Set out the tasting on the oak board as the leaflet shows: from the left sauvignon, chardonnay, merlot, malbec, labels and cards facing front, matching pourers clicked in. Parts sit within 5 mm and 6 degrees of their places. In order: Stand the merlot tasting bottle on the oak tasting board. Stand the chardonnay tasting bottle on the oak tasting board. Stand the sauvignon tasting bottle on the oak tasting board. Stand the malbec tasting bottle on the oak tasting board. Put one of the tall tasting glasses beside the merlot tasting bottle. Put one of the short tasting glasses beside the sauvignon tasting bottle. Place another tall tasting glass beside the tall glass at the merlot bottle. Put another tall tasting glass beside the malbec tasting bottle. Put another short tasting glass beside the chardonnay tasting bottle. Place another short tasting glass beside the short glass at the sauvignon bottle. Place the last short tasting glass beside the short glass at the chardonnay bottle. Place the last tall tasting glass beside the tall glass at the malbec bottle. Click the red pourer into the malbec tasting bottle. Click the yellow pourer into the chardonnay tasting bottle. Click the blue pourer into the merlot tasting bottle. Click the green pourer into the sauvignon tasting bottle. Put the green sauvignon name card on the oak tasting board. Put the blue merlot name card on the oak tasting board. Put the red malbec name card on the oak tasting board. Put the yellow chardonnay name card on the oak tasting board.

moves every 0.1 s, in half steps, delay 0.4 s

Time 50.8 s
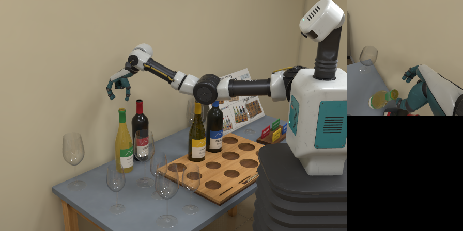C523 R445656675500600500406500533050t515514624i524580625m506579625r490540566l478539560e535631632

R504504496
R508514497
R511530495
R513544493
R511552493
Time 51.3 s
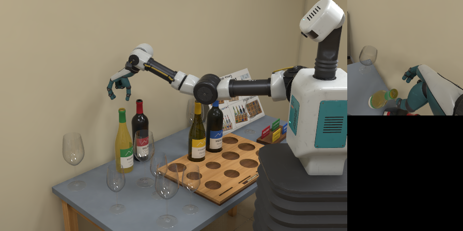C523 R445656675500600500406500533050t515514624i524580625m506579625r490540566l478539560e535631633

R509552495
R504540496
R502524498
R502508496
R504500496
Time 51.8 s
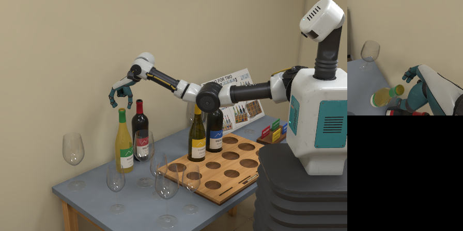C523 R447666675500600500406500533050t515514624i524580625m506579625r490540566l478539560e538640633

hold
hold
hold
R502502498
R502508496
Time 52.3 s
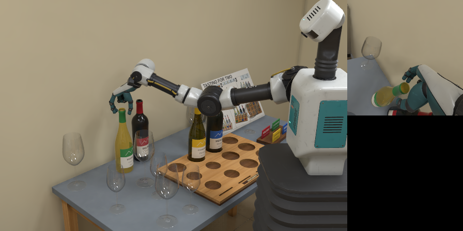C523 R447672674500600500406500533050t515514624i524580625m506579625r490540566l478539560e539643633

R502516496
R502518496
R502516496
R502510496
hold
hold
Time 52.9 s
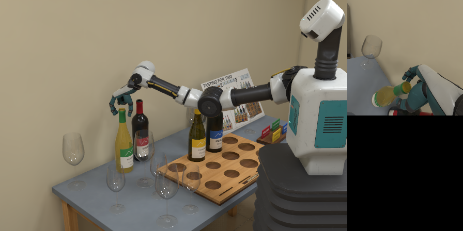C523 R447674675500600500406500533050t515514624i524580625m506579625r490540566l478539560e540644633

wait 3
Rt502515500i497490500m497491501
Rt502521500i499489500m497488499
Ri499488500m498488499
Rt501510500i500488499m500487497
Rt501512498i499487498m501488497
